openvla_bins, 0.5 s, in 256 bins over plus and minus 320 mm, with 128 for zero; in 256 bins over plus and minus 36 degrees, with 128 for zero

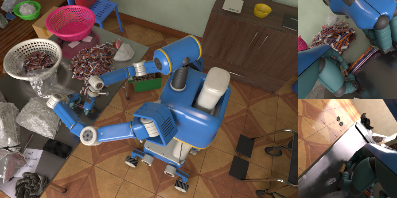R -388 80 1350, -18 49 85, -45 73 -52, 4, tips 17 31 105, 19 57 106, 6 44 71. L -478 36 1369, -3 50 87, -46 76 -46, 9, tips 20 -28 107, 18 -61 109, 6 -44 64. Base. Camera 1947, 4 -53 -85

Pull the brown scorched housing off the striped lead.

129 126 125 125 131 124 54 128 124 128 127 134 128 128 128 129 128 128 128 128 128 128 39 129 130 129 127 124 129 128 128 128 128 128 128
